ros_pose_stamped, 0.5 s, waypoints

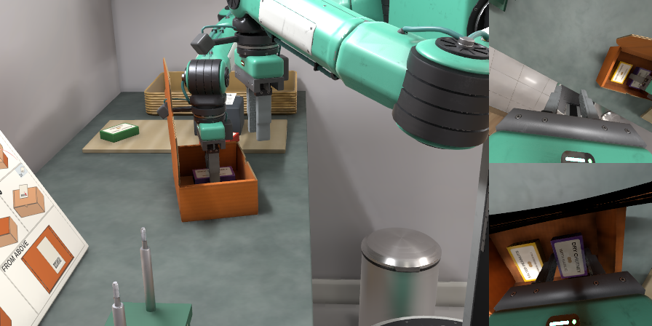R 550 -89 26, -1 1 -100, 0 -100 -1, 54. L 503 194 213, 1 1 -100, 10 -100 -1, 36. Base. Camera 678 1111 518, -15 -92 -36, -98 17 -3
right_pose: {position: {x: 0.5496, y: -0.0888, z: 0.0261}, orientation: {x: -1.000, y: 0.001, z: 0.004, w: 0.003}}
right_gripper: {position: 0.0542}
left_pose: {position: {x: 0.5029, y: 0.1944, z: 0.2128}, orientation: {x: -0.999, y: -0.049, z: -0.005, w: 0.004}}
left_gripper: {position: 0.0365}
base: {forward: 0.0000, left: 0.0000, turn_left: 0.000}

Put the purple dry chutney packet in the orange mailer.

right_pose: {position: {x: 0.5498, y: -0.0892, z: 0.0235}, orientation: {x: -1.000, y: 0.001, z: 0.004, w: 0.003}}
right_gripper: {position: 0.0523}
left_pose: {position: {x: 0.5030, y: 0.1941, z: 0.2130}, orientation: {x: -0.999, y: -0.049, z: -0.005, w: 0.004}}
base: {forward: 0.0001, left: 0.0000, turn_left: 0.000}
